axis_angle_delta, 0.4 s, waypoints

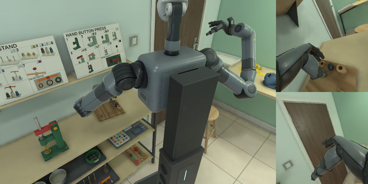R 315 -502 637, 78 46 -42, 59 -75 29, 96, tips 17 -13 122, 29 106 123, 6 107 125, -18 107 121. L 586 123 105, 3 -22 -98, -74 65 -17, 41, tips 17 -18 123, 26 -75 124, 6 -75 125, -13 -40 67. Base. Camera -571 483 946, 75 -38 -54, -46 -89 -1

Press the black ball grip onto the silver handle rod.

right position: 0.0 0.1 0.0; rotation: 0.43 -0.70 0.57 0.1
left position: 0.8 -1.7 -2.7; rotation: -0.03 -1.00 0.00 0.5; gripper: 4.1; thumb: 0.0 0.0 0.0; index: 0.0 0.0 0.0; middle: 0.0 0.0 0.0; ring: 0.0 0.0 -0.1
base: 0.0 0.0 0.0
